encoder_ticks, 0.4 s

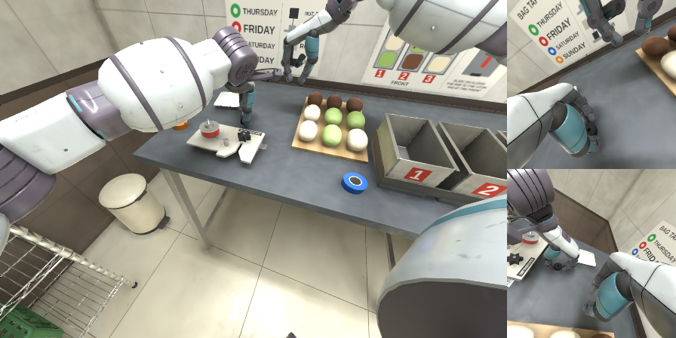R joints -13 94 65 107 97 -67 0, 670 -506 1002, -1 0 -100, 94 35 0, 7, tips 21 39 153, 24 78 155, 9 54 93. L joints 121 -1 -82 85 54 -75 54, 727 -353 880, 1 0 -100, -83 56 -1, 34, tips 21 -30 153, 30 -83 154, 5 -86 155. Torso joints 278. Base. Camera 244 -46 1227, 56 -39 -73, -57 -82 0
1897,3115,2785,3263,3152,1285,2054,7,21,39,153,24,78,155,9,54,93,3425,2033,1115,3020,2667,1199,2661,34,21,-30,153,30,-83,154,5,-86,155,278,0,0,2048

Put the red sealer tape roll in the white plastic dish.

1897,3115,2785,3263,3152,1285,2054,7,21,39,154,24,77,154,9,54,94,3425,2033,1115,3020,2667,1199,2661,71,22,-10,152,30,-104,155,5,-104,155,278,0,0,2048
